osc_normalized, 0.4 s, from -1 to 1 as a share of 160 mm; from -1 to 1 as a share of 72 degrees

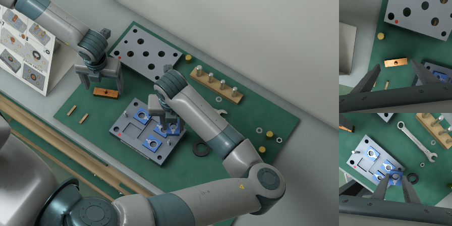R 496 -143 123, 0 0 -100, 53 -85 0, 40. L 501 129 66, 0 0 -100, 42 -91 0, 98. Base. Camera -10 -527 1658, 32 25 -92, 57 -82 -3

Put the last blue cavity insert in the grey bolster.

[-0.209, 0.412, -0.073, 0.000, 0.000, 0.489, 0.54, 0.000, 0.000, 0.000, 0.000, 0.000, 0.000, -0.53, 0.000, 0.000, 0.000]
